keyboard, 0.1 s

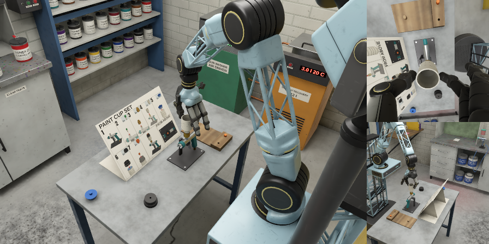R 33 806 1032, 0 100 0, 67 0 -74, 52, tips 0 -39 176, 30 97 176, 0 37 178, -30 100 175. Base. Camera 1064, 1 62 78, 100 -2 0

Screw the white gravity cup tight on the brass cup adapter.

> f1 q6 z8 thumb 0 -3 0 index 0 8 -4 middle 0 3 0 ring 0 7 -4
